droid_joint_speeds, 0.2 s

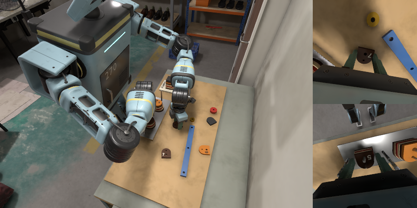R joints 84 24 -104 127 -114 83 -73, 254 -62 76, -1 0 -100, 1 100 0, 62. L joints 80 11 -99 87 71 -77 -60, 401 -2 24, 0 0 -100, 64 -77 0, 44. Torso joints 508. Base. Camera 546 -603 840, -27 62 -73, 93 37 -4

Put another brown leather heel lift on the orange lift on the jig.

[0.20, 0.04, 0.20, 0.19, 0.30, 0.16, 0.07, 0.44, 0.02, 0.01, 0.01, 0.03, 0.01, -0.02, 0.01, 0.68, 0.000, 0.000, 0.000, 0.00]
